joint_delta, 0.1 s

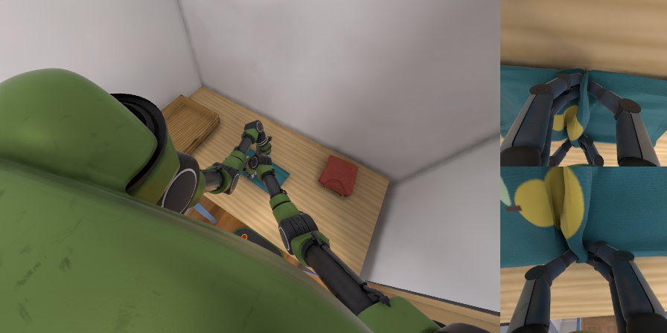R joints -51 27 49 31 -47 129, 418 263 21, 0 0 -100, -5 -100 0, 2, tips 0 -14 145, 12 6 146, -12 4 147. L joints 12 19 62 38 -93 72, 558 255 20, 0 0 -100, -6 -100 0, 4, tips 0 12 144, 12 -9 146, -12 -9 146. Torso joints 734. Base. Camera 86 36 920, 38 25 -89, 55 -84 0

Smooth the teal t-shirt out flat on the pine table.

R499496508496497505498t500522488i500481490m500481490 L500497504501498501496t500478489i500519491m500517492 T523 B500500500
